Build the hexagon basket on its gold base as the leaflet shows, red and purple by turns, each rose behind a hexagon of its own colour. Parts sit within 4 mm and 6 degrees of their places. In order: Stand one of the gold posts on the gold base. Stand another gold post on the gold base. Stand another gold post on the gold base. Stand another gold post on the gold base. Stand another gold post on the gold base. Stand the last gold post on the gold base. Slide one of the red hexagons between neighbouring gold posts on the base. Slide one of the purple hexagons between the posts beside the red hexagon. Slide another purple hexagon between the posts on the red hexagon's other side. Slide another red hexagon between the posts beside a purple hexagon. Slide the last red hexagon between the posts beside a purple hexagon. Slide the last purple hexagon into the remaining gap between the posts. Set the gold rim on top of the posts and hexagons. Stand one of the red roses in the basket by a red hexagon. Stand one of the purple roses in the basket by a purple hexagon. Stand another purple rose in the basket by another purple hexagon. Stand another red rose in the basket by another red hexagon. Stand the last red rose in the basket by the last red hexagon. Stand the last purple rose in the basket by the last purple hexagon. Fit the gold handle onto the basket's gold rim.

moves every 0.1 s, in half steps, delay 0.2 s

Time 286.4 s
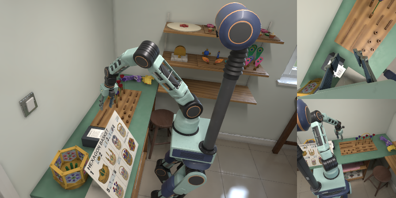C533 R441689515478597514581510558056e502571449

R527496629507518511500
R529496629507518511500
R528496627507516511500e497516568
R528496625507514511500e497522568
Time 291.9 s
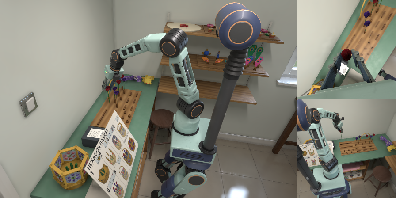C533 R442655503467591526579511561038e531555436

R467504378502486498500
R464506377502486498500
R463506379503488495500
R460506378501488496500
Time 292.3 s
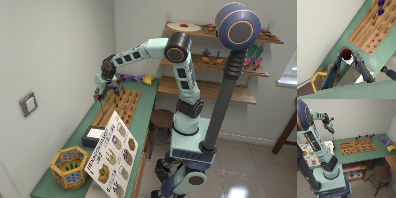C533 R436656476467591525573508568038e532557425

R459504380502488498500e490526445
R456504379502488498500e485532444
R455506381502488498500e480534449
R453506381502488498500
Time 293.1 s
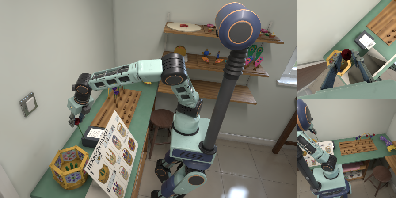C533 R417658424468592523561501579038e523573402

R450534396500494500500
R458550415500494500500e462566466
R470562439
R484566467
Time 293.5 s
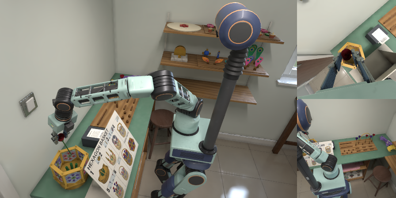C533 R407663401468592523557499582038e514587394

R493558489
R500544500
R503528503
R502514502
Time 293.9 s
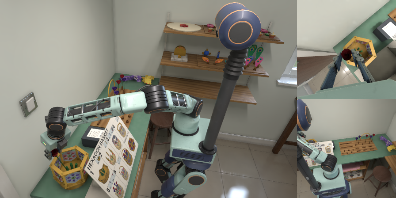C533 R404677395468592522556500583038e511593391

hold
R500500502
hold
hold
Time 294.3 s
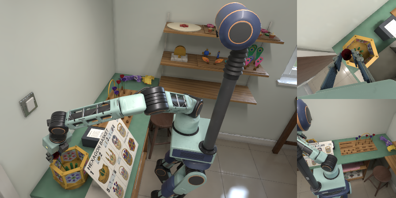C533 R404679395467592522556500583038e511594391

R500502500
R500504502
R502508502
R502510502
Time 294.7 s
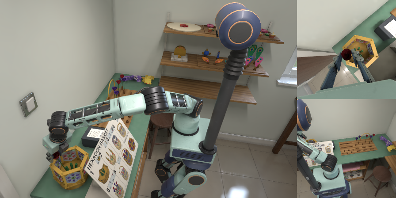C533 R404680395468592522556500583038e511594391

R500512502
R500512502
R500510502
R502510502
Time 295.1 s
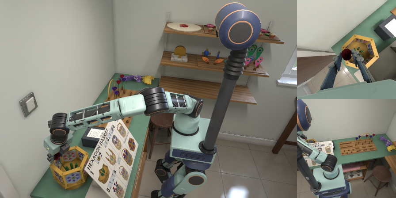C533 R404682395467592522556500583038e511594391

R503512503
R503512503
R502510502
R502510502
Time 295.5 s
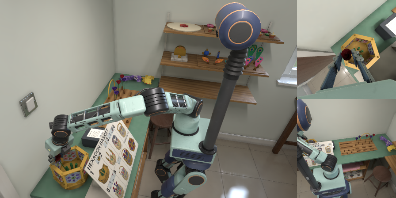C533 R405685396467592522556501583038e511595390

R500510502
R500512502
R503512503
R503510503
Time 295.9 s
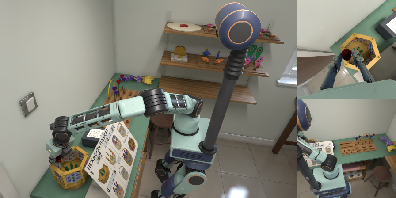C533 R405687396467592522556500583038e510595390

R502510502
R502508502
R500506502
hold
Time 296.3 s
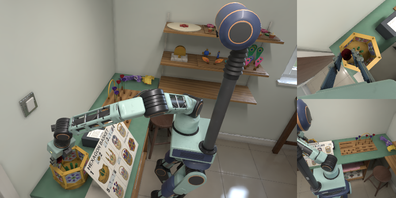C533 R405689397467592522556501583038e511596390

hold
R502502500502500500518
hold
hold
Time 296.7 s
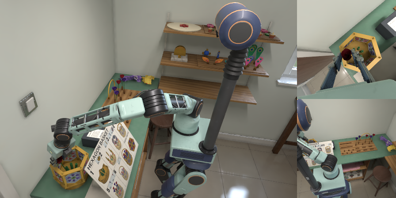C533 R405689397467592522556501583038e511596390

R498500500
hold
hold
hold
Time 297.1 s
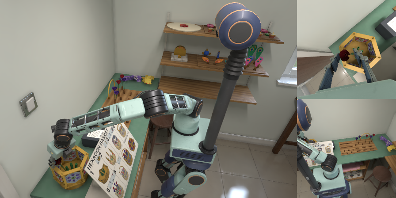C533 R405689397467592522556500583056e510596389

hold
R511470493
R523442493
R534436525498498498500
R538452567
R533474603499496496500e519442541
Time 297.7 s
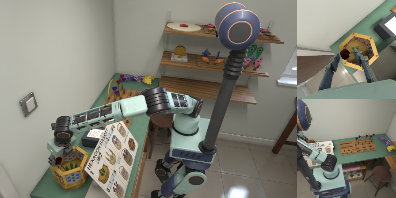C533 R409682396467592522556500583056e515589391

R530496616499494494500e503452549
R528506623498494492500
R528506623498492490500
R530506623498492490500
